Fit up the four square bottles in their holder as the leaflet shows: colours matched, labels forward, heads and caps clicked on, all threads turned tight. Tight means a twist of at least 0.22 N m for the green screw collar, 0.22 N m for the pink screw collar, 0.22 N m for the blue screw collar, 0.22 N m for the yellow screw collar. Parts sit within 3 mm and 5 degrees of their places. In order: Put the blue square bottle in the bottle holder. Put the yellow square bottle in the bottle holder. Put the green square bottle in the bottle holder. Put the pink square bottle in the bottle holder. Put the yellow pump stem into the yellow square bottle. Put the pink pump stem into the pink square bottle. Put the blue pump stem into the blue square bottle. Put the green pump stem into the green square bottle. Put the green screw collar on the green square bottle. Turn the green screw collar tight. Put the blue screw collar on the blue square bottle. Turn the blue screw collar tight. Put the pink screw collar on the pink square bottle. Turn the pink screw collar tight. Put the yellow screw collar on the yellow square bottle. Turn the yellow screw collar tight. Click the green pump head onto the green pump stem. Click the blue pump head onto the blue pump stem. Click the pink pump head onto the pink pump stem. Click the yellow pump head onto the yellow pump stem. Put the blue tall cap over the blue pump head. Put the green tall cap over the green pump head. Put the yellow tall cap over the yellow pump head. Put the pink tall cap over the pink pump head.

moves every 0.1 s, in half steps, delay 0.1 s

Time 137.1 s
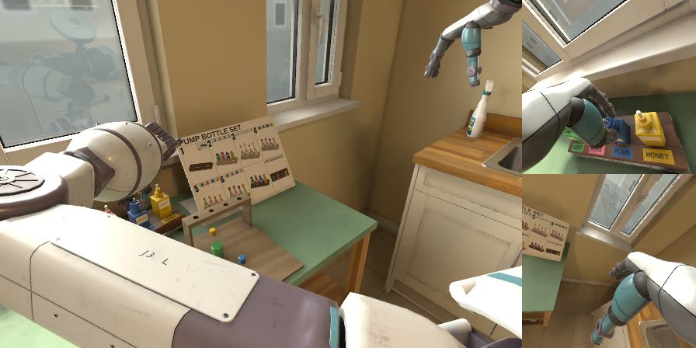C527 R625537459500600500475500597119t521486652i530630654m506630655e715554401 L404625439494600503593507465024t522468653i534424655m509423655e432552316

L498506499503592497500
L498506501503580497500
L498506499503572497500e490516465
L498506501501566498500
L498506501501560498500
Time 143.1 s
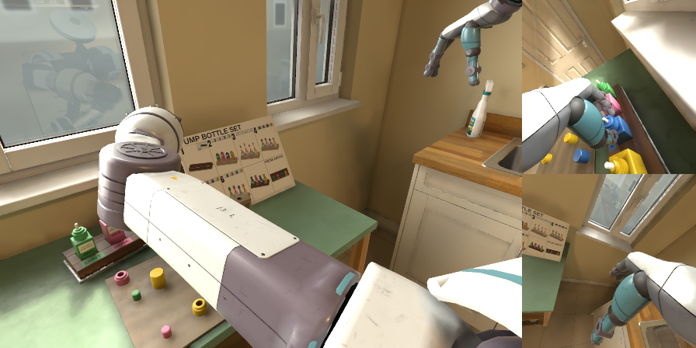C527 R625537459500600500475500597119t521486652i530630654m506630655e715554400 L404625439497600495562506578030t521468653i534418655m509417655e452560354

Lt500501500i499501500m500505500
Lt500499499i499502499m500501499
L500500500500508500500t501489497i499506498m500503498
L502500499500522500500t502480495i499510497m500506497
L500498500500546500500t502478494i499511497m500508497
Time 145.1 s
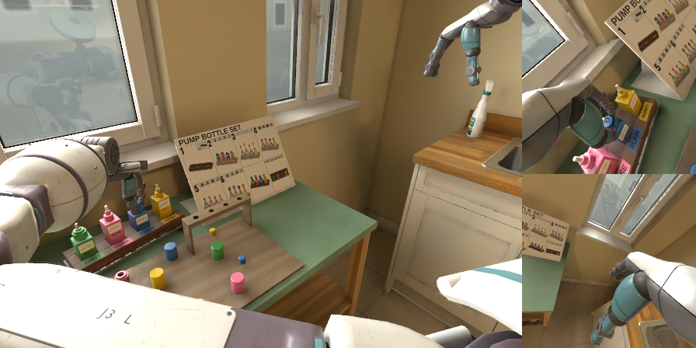C527 R625537459500600500475500597119t521486652i530630654m506630655e715554400 L404626439499600502513503401024t522466653i535421655m508421654e427560300

L498500501501546498500
L498500501499530498500
Lt501478493i497513496m500509497
hold
hold
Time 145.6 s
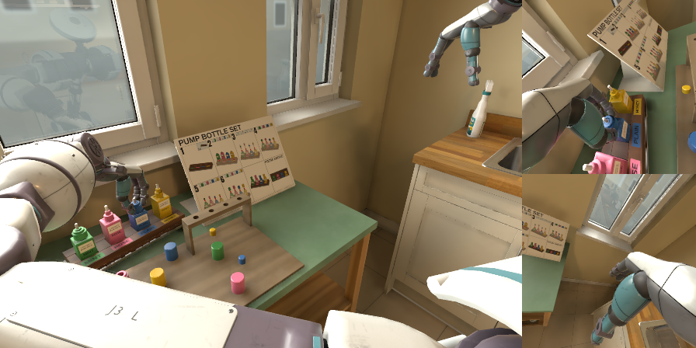C527 R625537459500600500475500597119t521486652i530630654m506630655e715554400 L404626439501600503485503401024t521465653i534421655m508421654e427564304

hold
Lt501479494
Lt501490498i499506499m500504499
L500500500500498500500t501500500i500499500m500501500
Lt500501500m500499500
L500500500500496500500
L500500500498494501500t500500499i500499500m500499500
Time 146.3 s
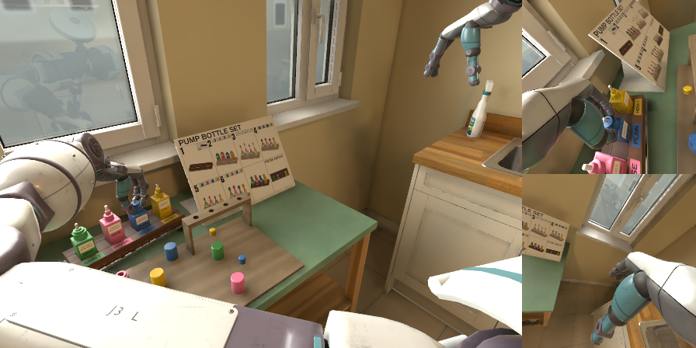C527 R625537459500600500475500597119t521486652i530630654m506630655e715554400 L404626439501600503486503401028t521468653i534419655m508420654e427564304

L500500500498492501500t500501500i500499500m500498500
L502500499500482500500t500505500i500494500m500494500
L502500499500470500500t500508500i500491500m500491500
L500498500501456502500t500506500
L500498500501446502500t500502500i500497500m501497500
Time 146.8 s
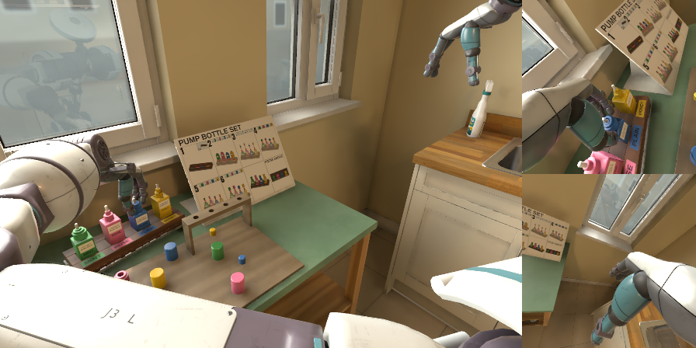C527 R625537459500600500475500597119t521486652i530630654m506630655e715554400 L404626439500600502504502400042t521474653i534412655m508412654e427562302

L500500500501440502500t500499500
L502500499501438502500
L502500499501432502500
L502500499501426502500
L501502502499416502500
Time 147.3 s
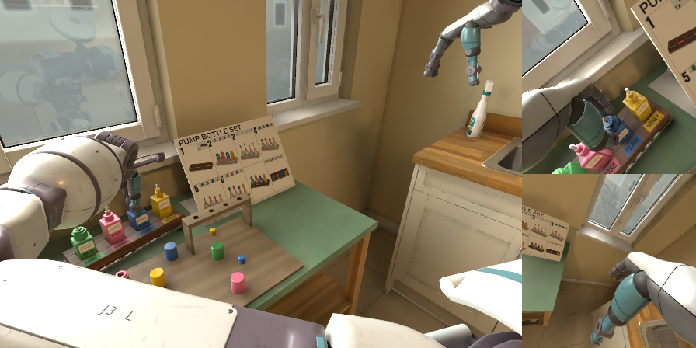C527 R625537459500600500475500597119t521486652i530630654m506630655e715554400 L404626439498600502557503418043t521474653i534410655m509410654e427559300

L501502502499406502500e520484573
L503500503499398502500
Re498500501 L501500504497394503500e541480609
L501502502495392504500
L501498504495392504500e560496626
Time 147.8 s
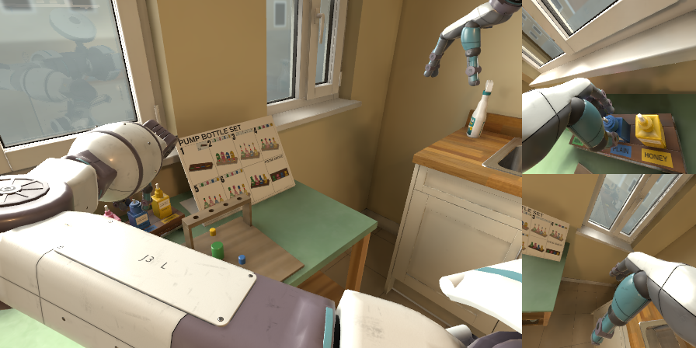C527 R625537459500600500475500597119t521486652i530630654m506630655e715554400 L403626439496600500600504492043t521474653i534410655m509410654e432556318

L502500501496394501500
L502500501496398501500
L502502501496412501500e571518605
L502502501496436501500
L502500499496462501500
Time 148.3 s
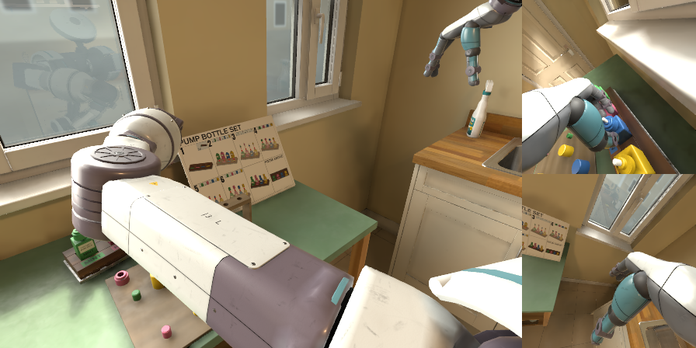C527 R625537459500600500475500597119t521486652i530630654m506630655e715554400 L403625439497600497571504570043t521474653i534410655m509410654e447559347

L503502497496484499500
L501500498
L500500500
L501500502500500500500
hold
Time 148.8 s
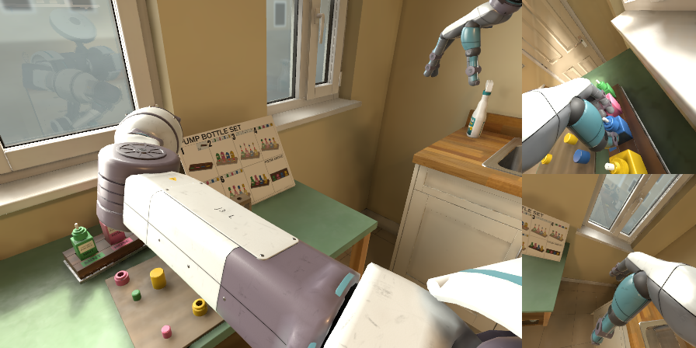C527 R625537459500600500475500597119t521486652i530630654m506630655e715554400 L404625439497600495562506578043t521474653i534410655m509410654e452560353

Lt500497501i499505500m500504500
L500500500500502500500t500496501i499506500m500505500
L499500498500504500500t500496500i500506500m500505500
Lt500494500i500506500m500505500
Lt500494500i500506500m500505500
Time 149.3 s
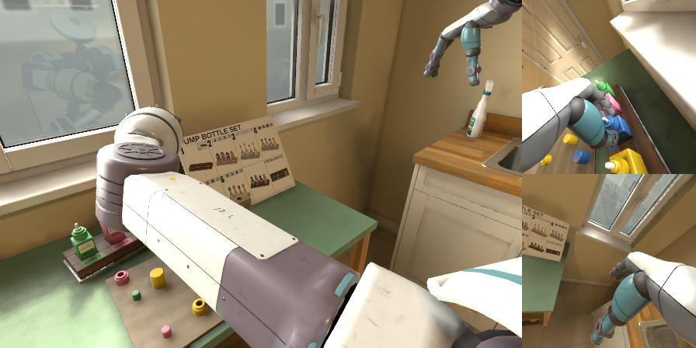C527 R625537459500600500475500597119t521486652i530630654m506630655e715554400 L404625439497600495564506577033t521470653i534417655m509416654e452560353

Lt500495500i500506500m500505500
Lt500501500i500501500m500505500
Lt500494498i500504498m500502499
L500502500500508500500t501484496i499508498m499505498
L500502500500522500500t502476493i498511496m499508496
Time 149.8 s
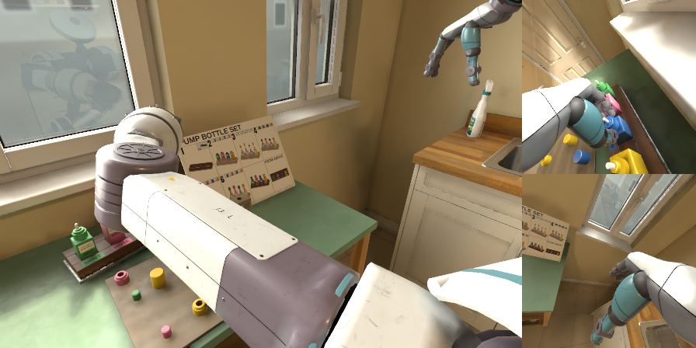C527 R625537459500600500475500597119t521486652i530630654m506630655e715554400 L404625439497600495564506577027t521468653i534421655m509421655e452560353

L498500501500546500500t502481495i498510497m500506497
L498500499500574500500t502483496e443474416
L499500498500596500500t502481495i498511497m500508497
L499502496502608499500t502478494i498512497m499509497
Re498500501 L499504496501610498500t502476493i498513496m499510496e435496373
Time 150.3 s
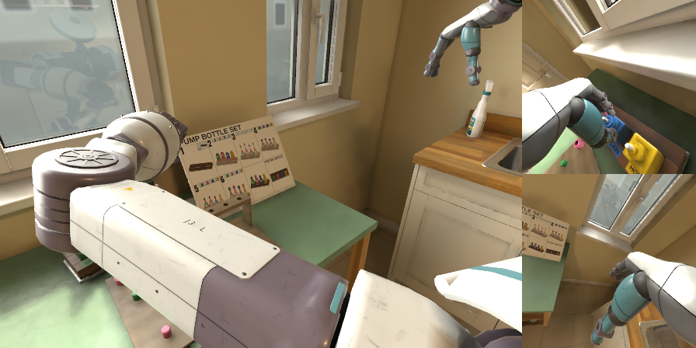C527 R625537459500600500475500597119t521486652i530630654m506630655e715554400 L404626439495600496596506528025t521466653i534421655m509421654e442556338

L499502498501612498500
L500502500501610498500e455510384
L498502499504608499500
L498502499503600497500
L498502499503586497500
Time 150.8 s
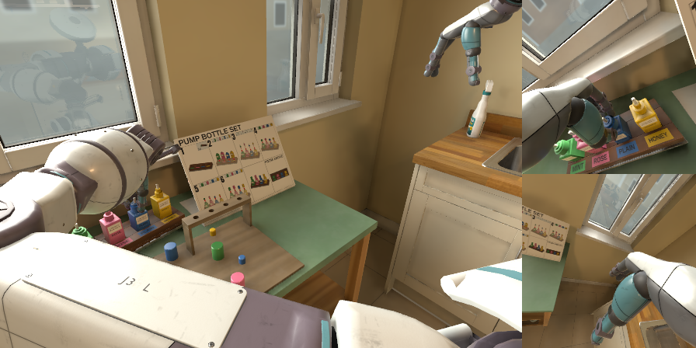C527 R625537459500600500475500597119t521486652i530630654m506630655e715554400 L404626439495600500577504436024t521466653i534421655m508421654e429557309

L498502501503576497500
L498502501503568497500
L498502501503564497500
L496502501501562498500e499496504
L496502501501562498500
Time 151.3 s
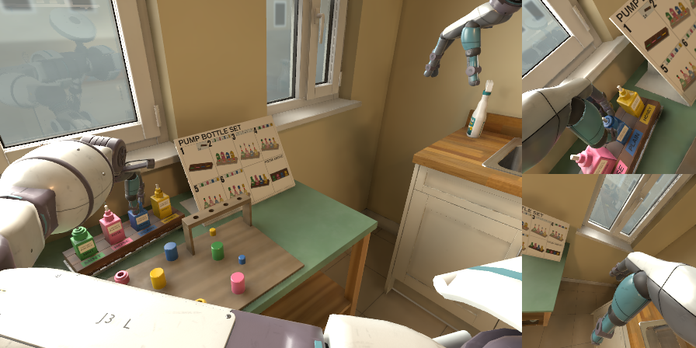C527 R625537459500600500475500597119t521486652i530630654m506630655e715554400 L404626439498600502522503403024t521466653i534421655m508421654e426562300

L499500502501554498500
L499502502501544498500
L501502502501530498500
hold
hold
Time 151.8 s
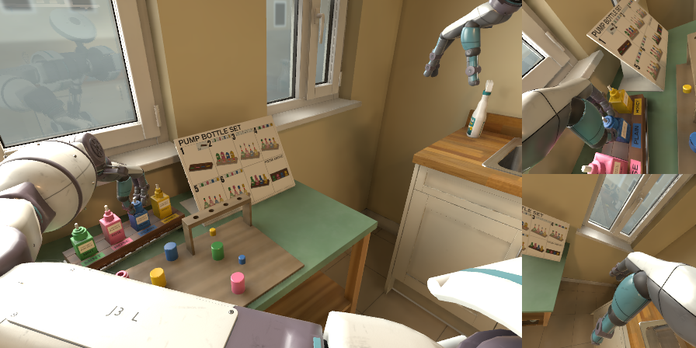C527 R625537459500600500475500597119t521486652i530630654m506630655e715554400 L404626439500600503484503401024t521466653i534421655m508421654e427564304

hold
Lt502477493m500508497
Lt501489498i499506499m500504499
L499502502500498500500t500501500i500499500m500501500
L501502502m500499500
L500502500500496500500
L500502500500494500500t500499500i500499500m500499500
